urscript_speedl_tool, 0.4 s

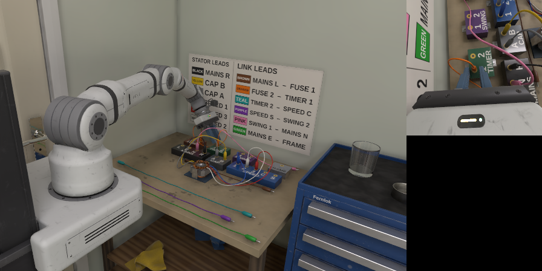R 75 545 1351, 46 82 -34, -60 0 -80, 22. Base. Camera 602, 1 36 93, 100 -3 0

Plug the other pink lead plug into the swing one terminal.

speedl(in_tool([0.004, 0.001, -0.137, 0.01, 0.00, -0.07]), a=5)
rq_move(203)
set_base([0.000, 0.000, 0.000])
